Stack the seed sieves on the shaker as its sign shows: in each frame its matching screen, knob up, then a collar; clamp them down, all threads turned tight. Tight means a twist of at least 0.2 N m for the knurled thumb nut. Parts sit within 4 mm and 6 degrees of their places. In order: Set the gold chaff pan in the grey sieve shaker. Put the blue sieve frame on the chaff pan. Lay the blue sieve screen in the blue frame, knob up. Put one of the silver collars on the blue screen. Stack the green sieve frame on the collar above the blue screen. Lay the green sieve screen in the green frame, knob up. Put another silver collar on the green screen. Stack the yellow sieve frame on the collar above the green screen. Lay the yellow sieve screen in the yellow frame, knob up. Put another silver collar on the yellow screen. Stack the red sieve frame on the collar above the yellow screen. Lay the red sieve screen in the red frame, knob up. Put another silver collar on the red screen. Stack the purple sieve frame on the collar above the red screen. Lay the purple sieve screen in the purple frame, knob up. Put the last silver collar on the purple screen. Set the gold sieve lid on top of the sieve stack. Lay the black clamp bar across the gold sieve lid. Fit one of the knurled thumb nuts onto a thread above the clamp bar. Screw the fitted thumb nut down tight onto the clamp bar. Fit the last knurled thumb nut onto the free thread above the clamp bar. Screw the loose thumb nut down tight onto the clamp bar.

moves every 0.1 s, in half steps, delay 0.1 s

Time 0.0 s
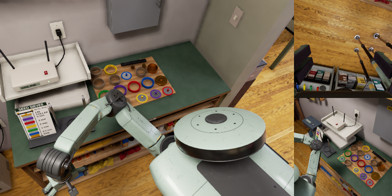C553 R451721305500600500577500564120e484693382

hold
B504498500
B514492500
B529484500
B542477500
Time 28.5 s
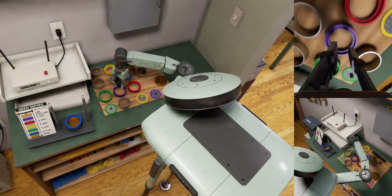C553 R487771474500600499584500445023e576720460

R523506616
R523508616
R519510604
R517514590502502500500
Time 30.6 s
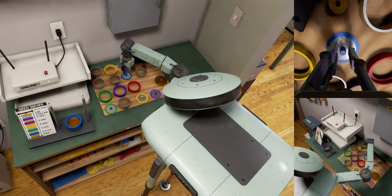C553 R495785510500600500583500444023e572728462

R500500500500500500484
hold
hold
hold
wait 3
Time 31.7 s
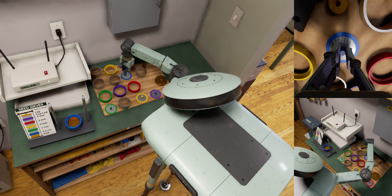C553 R495785510500600500583500444010e572728462

hold
hold
hold
hold
hold
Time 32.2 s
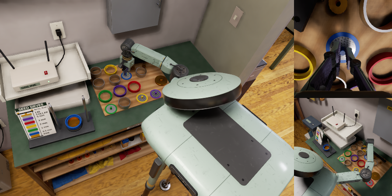C553 R495785510500600500583500444010e572728462

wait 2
R500484500
R500468498
R498456488e502486498
R494456473
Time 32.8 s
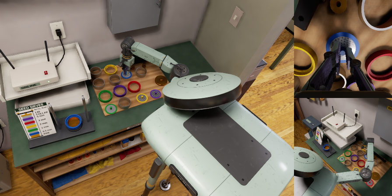C553 R495779509500600500583500444010e572726462

R486458443
R480462418
R475472401
R472480395
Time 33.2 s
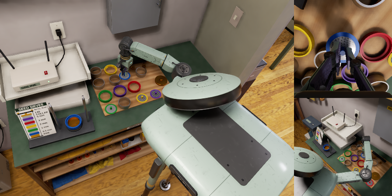C553 R492772497500600501583501444010e574723461

R470486391
R470488389
R468492390
R468494392
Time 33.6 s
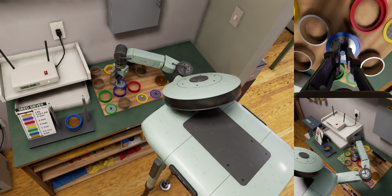C553 R486769475500600501583501444010e575720460

R468496392
R466496392
R466496394
R466496392
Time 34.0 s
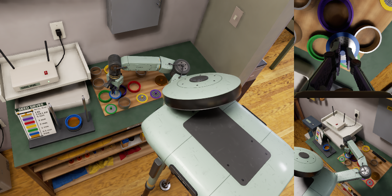C553 R479768453500600501583500444010e570717461

R466496390498502500500
R464496390
R464496392
R462496390
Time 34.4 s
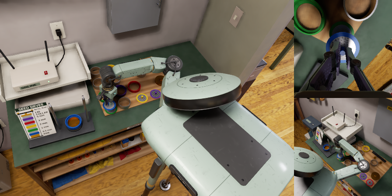C553 R472767428501600501582500443010e554711463

R458496393
R457496397
R451496398
R443496403
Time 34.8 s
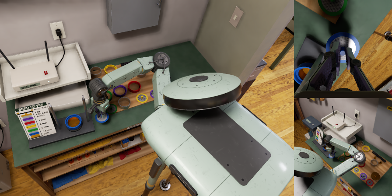C553 R464767409501600501582500443010e540707462

R433496415
R423498428
R413496456
R411498487498498502500
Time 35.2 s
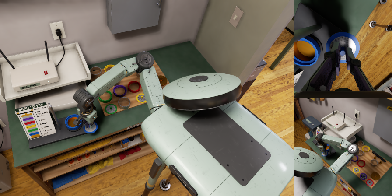C553 R447766392501600501582500443010e513703454

R412498521
R416500547
R430502559
R446504558
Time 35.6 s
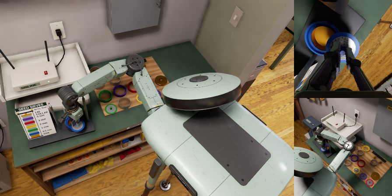C553 R432766397501600499583499444010e505705451

R466508545
R480510529
R492508513
hold
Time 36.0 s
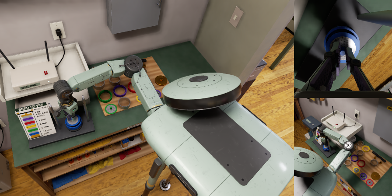C553 R425767405500600500583500444010e503708451

hold
R500500502
hold
R500508500
R502518500
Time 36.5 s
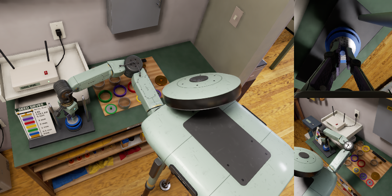C553 R425768405500600500583500444010e504708451

R500522500
R500520500
R500516500
R500514500
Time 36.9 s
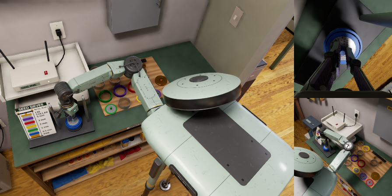C553 R426772405500600500583500444010e503710452

R500508500
hold
hold
hold
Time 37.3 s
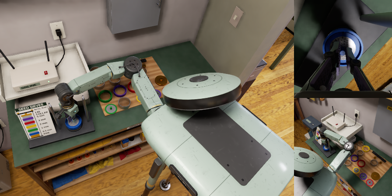C553 R426773405500600500583500444010e503710452

R500500500500500500516
hold
hold
hold
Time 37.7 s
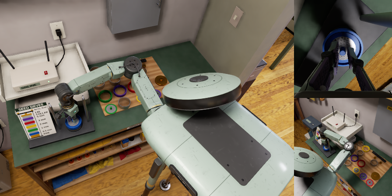C553 R426773405500600500583500444026e503710452

R500498500
R500486500
R502470500
R503458495
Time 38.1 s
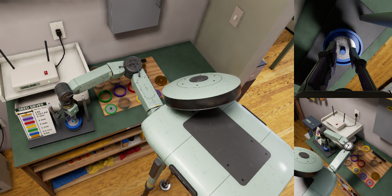C553 R426771405500600500583500444026e503710452

R507458491500498500540
R520468473500498500540
R540482456500498500540
R562494442500496500540
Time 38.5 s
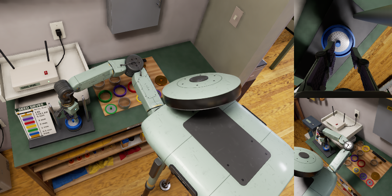C553 R429764401500600500583500445037e504706451

R578502440500496500540
R592508454500496498537e535498517
R601512473500496498500
R606514503500496498500
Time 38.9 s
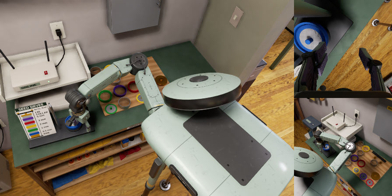C553 R448765391499600501585501448077e513703454

R601514528
R595516553498498498500
R585516572
R573514586500498498500
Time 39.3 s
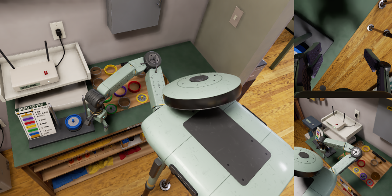C553 R465768397499600500586501449087e527705459

R566514591
R560514594
R557514599
R553514599
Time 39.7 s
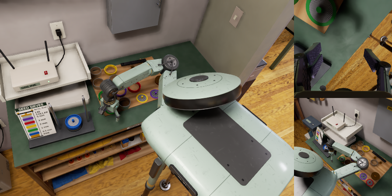C553 R478770416500600500586500450087e553712463

R551514600
R548514596
R546516596
R540518581
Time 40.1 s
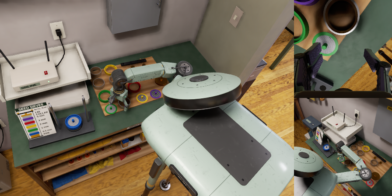C553 R489773436500600500586500450087e574719460

R532520566
R520520541502498500500
R509520523
R503512510
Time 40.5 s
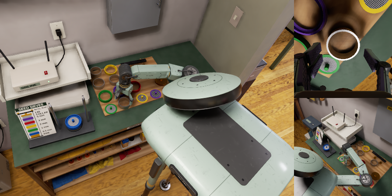C553 R495778448500600500587500450087e584724457

hold
hold
hold
hold
R500516498
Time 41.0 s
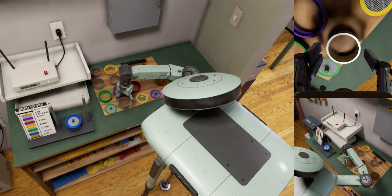C553 R495778448500600500587500450087e585725457

R500530498
R500534498
R500528500
R500516500
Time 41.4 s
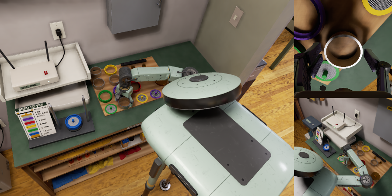C553 R495784448500600500587500450087e585727457

hold
hold
R500500500500502500483
hold
hold
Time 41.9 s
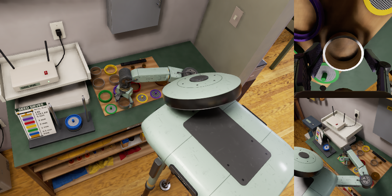C553 R495785448500600500587500450087e585728457

hold
hold
hold
hold
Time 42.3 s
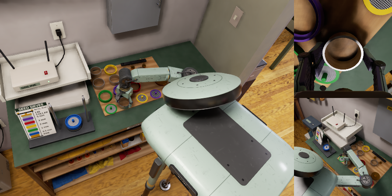C553 R495785448500600500586500450076e585728457

hold
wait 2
R500484500
R500468498
R494458489
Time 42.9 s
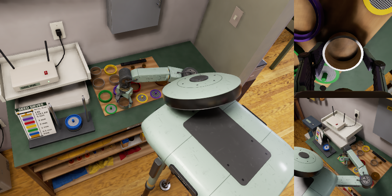C553 R495783448500600500586500450075e585726457

R486460474
R472464448
R461472425
R450478408498500500500
